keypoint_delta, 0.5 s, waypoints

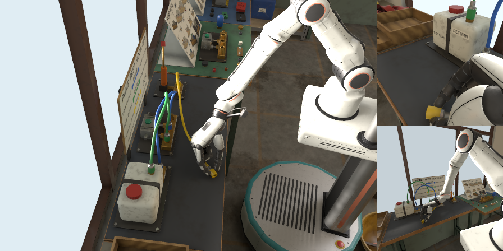R 136 1080 820, 23 85 -48, -90 0 -43, 2, tips 18 52 176, 24 89 177, 9 63 89, -14 61 79, -31 59 73. Camera 1115, 3 72 70, 100 -4 0

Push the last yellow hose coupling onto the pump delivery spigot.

R489458549464512504475505503t505525491i503476491m500500500r500501499l501500500
